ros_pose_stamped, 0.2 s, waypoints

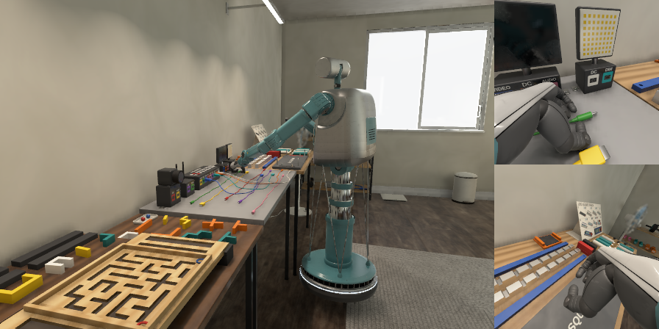R 541 -235 188, 33 27 -90, 64 -77 0, 9, tips 18 30 106, 18 64 108, 6 43 74. L 647 179 -3, 22 -59 -78, -94 -34 0, 13, tips 18 -27 106, 17 -66 107, 6 -44 74. Base. Camera -670 1859 436, 59 -79 -18, -80 -59 0
right_pose: {position: {x: 0.5409, y: -0.2350, z: 0.1880}, orientation: {x: -0.917, y: -0.335, z: -0.205, w: 0.073}}
right_gripper: {position: 0.0090}
right_thumb: {thumb_x: 0.0176, thumb_y: 0.0299, thumb_z: 0.1061}
right_index: {index_x: 0.0175, index_y: 0.0643, index_z: 0.1081}
right_middle: {middle_x: 0.0063, middle_y: 0.0435, middle_z: 0.0743}
left_pose: {position: {x: 0.6470, y: 0.1791, z: -0.0028}, orientation: {x: 0.773, y: -0.540, z: 0.274, w: 0.189}}
left_gripper: {position: 0.0132}
left_thumb: {thumb_x: 0.0178, thumb_y: -0.0268, thumb_z: 0.1061}
left_index: {index_x: 0.0174, index_y: -0.0663, index_z: 0.1072}
left_middle: {middle_x: 0.0062, middle_y: -0.0437, middle_z: 0.0743}
base: {forward: 0.0000, left: 0.0000, turn_left: 0.000}

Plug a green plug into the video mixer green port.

right_pose: {position: {x: 0.5413, y: -0.2349, z: 0.1880}, orientation: {x: -0.917, y: -0.335, z: -0.205, w: 0.073}}
right_thumb: {thumb_x: 0.0177, thumb_y: 0.0296, thumb_z: 0.1062}
right_index: {index_x: 0.0175, index_y: 0.0640, index_z: 0.1080}
right_middle: {middle_x: 0.0062, middle_y: 0.0434, middle_z: 0.0737}
left_pose: {position: {x: 0.6458, y: 0.1787, z: -0.0057}, orientation: {x: 0.773, y: -0.541, z: 0.272, w: 0.189}}
left_gripper: {position: 0.0099}
left_thumb: {thumb_x: 0.0173, thumb_y: -0.0298, thumb_z: 0.1065}
left_index: {index_x: 0.0175, index_y: -0.0634, index_z: 0.1078}
left_middle: {middle_x: 0.0062, middle_y: -0.0433, middle_z: 0.0743}
base: {forward: -0.0001, left: 0.0001, turn_left: 0.000}
